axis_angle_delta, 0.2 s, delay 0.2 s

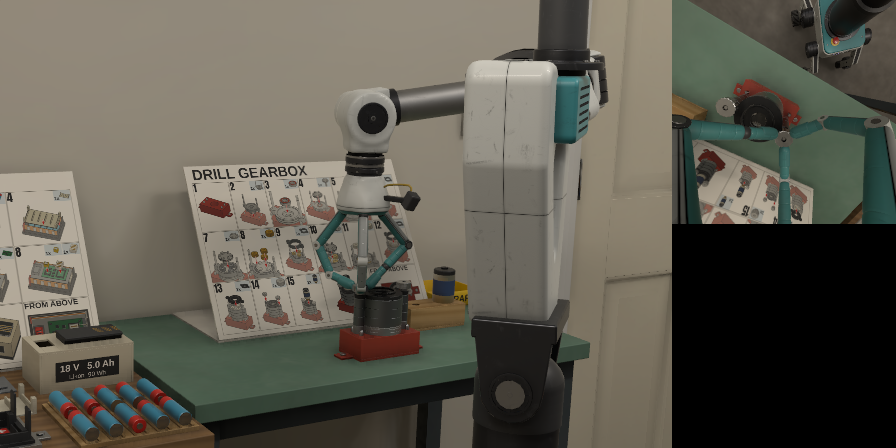R 305 -383 83, 0 0 -100, 67 74 0, 18, tips 0 -15 166, 14 7 167, -13 8 166. Base. Camera -153 1188 500, 30 -94 -18, -95 -31 4

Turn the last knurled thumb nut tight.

position: -0.1 0.0 0.1; rotation: 0.01 0.01 -1.00 4.0; gripper: 0.4; thumb: 0.0 0.5 -0.3; index: -0.8 -0.5 -0.5; middle: 0.7 -0.7 -0.5
base: 0.0 0.0 0.0
